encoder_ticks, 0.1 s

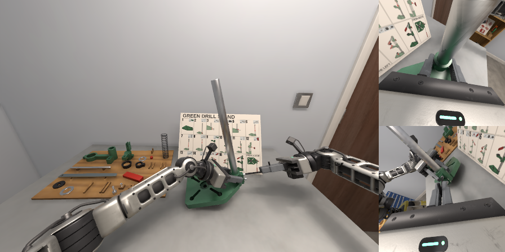R joints 64 65 -71 65 -23 82 -65, 491 -317 126, 13 95 -28, 82 -26 -51, 4. L joints 59 1 -65 71 -95 38 -30, 502 -215 94, 15 -91 -39, -97 -20 9, 38. Torso joints 354. Base. Head -5 21. Camera 134 -8 447, 93 -8 -36, -8 -100 0
2777,2792,1238,2782,1792,2981,1305,4,2718,2064,1310,2854,967,2485,1711,38,354,0,0,2048,1994,2286

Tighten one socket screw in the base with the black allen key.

2736,2789,1300,2788,1767,2988,1017,0,2716,2067,1312,2860,968,2480,1708,1,355,0,0,2048,1994,2286
